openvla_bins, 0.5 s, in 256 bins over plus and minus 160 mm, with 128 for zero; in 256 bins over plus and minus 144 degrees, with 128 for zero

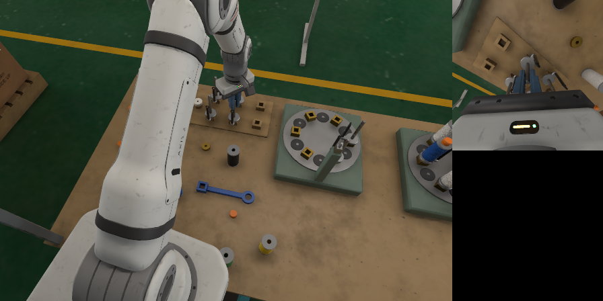R 27 -155 905, 0 51 86, -85 45 -26, 9. Base. Camera 1605, -1 -51 -86

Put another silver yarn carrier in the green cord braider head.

137 97 73 128 128 129 0 128 128 128
